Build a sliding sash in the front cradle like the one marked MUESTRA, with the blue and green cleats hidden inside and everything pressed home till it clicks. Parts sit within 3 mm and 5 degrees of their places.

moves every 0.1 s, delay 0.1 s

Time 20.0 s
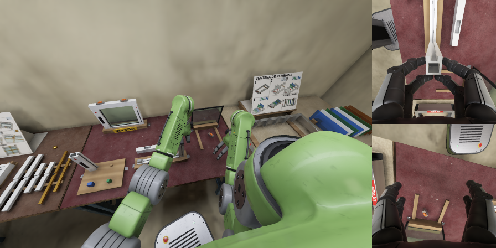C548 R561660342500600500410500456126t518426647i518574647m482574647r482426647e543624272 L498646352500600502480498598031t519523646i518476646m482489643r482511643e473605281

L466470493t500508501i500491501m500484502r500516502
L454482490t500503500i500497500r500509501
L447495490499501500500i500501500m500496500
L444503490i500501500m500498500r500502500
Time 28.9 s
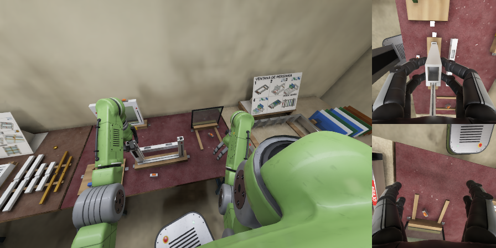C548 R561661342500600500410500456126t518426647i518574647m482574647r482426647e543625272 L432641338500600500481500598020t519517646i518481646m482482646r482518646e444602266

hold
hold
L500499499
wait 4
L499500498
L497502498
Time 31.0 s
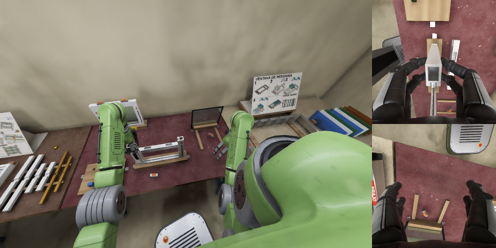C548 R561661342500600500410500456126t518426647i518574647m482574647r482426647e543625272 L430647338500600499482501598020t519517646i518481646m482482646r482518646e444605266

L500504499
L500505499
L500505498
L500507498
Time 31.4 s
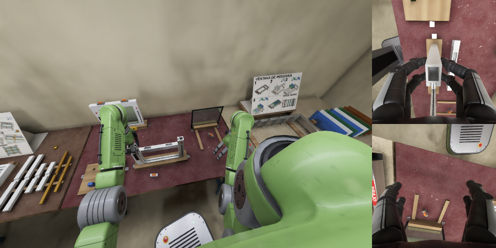C548 R561661342500600500410500456126t518426647i518574647m482574647r482426647e543625272 L430649338500600499482501598020t519517646i518481646m482482646r482518646e444607266

L500509498
L499511498
L499513498
L499515498t500480491i500528487m500528487r500472487
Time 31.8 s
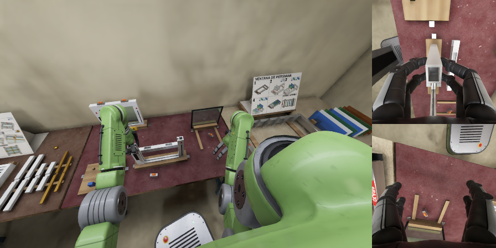C548 R561661343500600500410500456126t518426647i518574647m482574647r482426647e543625273 L430649339500600500482500598020t519517646i518481645m482482646r482518646e443608267

L499517498
L499500500500500500500i500529487m500529486r500471486
L499500500t500479490i500530486m500530485r500470485
hold
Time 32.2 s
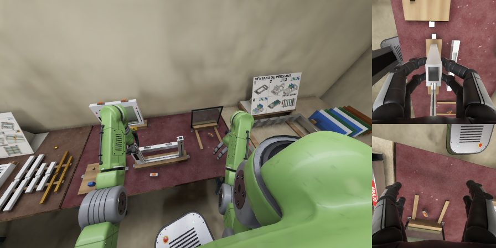C548 R561660343500600500410500456126t518426647i518574647m482574647r482426647e543625273 L430649339499600500482500598020t519517646i518481645m482482645r482517646e444608266

hold
hold
hold
hold
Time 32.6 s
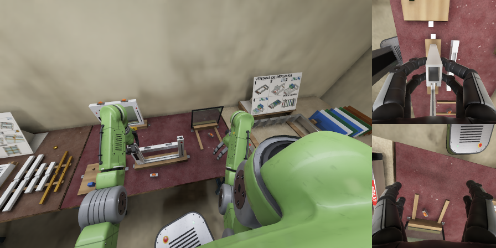C548 R561660342500600500410500456126t518426647i518574647m482574647r482426647e543625272 L430649339500600500482500598020t519517646i518481645m482482645r482518646e444608266

Li500529486m500529486r500471486
L499501499t500490496i500515495m500515495r500485495
L499500499t500501500i500501500m500501500r500499500
Li500499500m500499500r500501500
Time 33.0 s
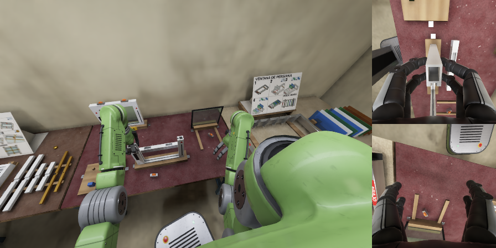C548 R561661342500600500410500456126t518426647i518574647m482574647r482426647e543625272 L430649339500600500482500598022t519518646i518481646m482481646r482519646e444607266

Lt500501500i500499500m500499500r500501500
Lt500501500i500498500m500498500r500501500
L499497498t500503500i500497500m500497500r500503500
L499486498t500510500i500490500m500490500r500510500
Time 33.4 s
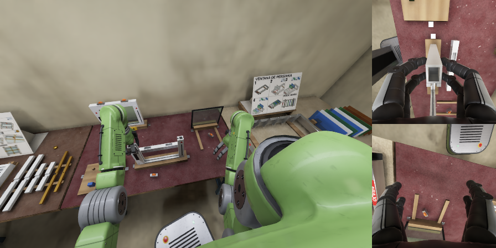C548 R561660342500600500410500456126t518426647i518574647m482574647r482426647e543625272 L430649339500600500482500598026t519520646i518478646m482479646r482520646e444608266

L496473496t500512500i500488500m500488500r500512500
L487465489m500491500
L475466479i500496500
L464480471
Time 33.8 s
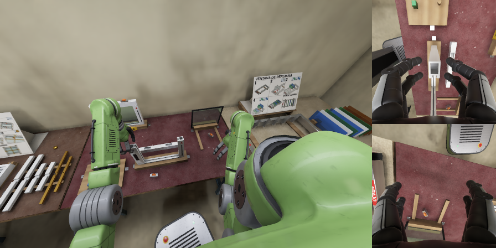C548 R561661342500600500410500456126t518426647i518574647m482574647r482426647e543625272 L426638336500600501482499598049t519532646i518467646m482468646r482532646e443601265

L459497467t500501500
L461517469
L466532474499499500500
L474544479
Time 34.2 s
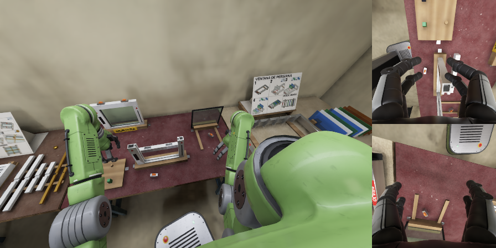C548 R561660342500600500410500456126t518426647i518574647m482574647r482426647e543625273 L411640324500600501482499598050t519533646i518467646m482467646r482533646e439600257

L479548483
L481550484
L481550484
L481549484
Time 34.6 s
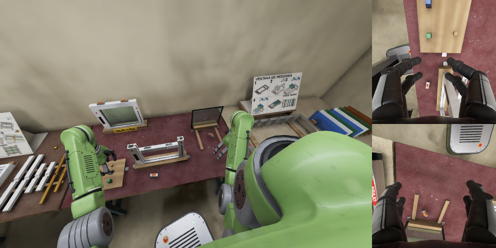C548 R561660342500600500410500456126t518426647i518574647m482574647r482426647e543625272 L401660317500600500481500598050t519533646i518467646m482467646r482533646e437613251

L482548484
L485541486501499500500
L489530490
Re500499501 L494516494e499513497
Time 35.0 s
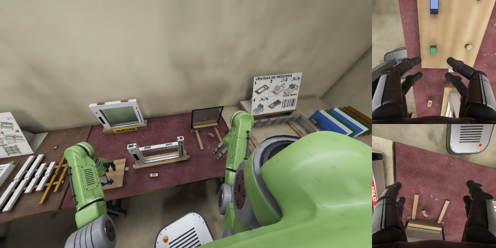C548 R561660342500600500410500456126t518426647i518574647m482574647r482426647e543625272 L395679311501600500480500598050t519533646i518467646m482467646r482533646e436623247

hold
hold
hold
hold
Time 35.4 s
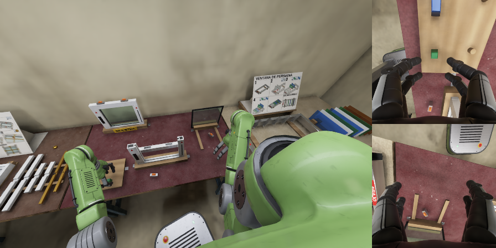C548 R561660342500600500410500456126t518426647i518574647m482574647r482426647e543624272 L393681310500600500480500598050t519533646i518467646m482467646r482533646e436625246

L501510500t500498500i500502500m500502500r500498500
L501519501t500492500i500508500m500508500r500492500
L501522501t500498500i500501500m500501500r500499500
L500519500t500491498i500513497m500514497r500486497
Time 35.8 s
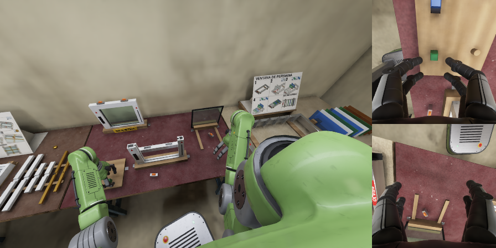C548 R561660342500600500410500456126t518426647i518574647m482574647r482426647e543624272 L394686311500600500480500598042t519528646i518471646m482471646r482529646e436627246

L500512499t500499500i500501500m500501500r500498500
Lt500497501i500503501m500503501r500496501
Lt500498502i500501502m500501502
Lt500491498i500513497m500514496r500486496
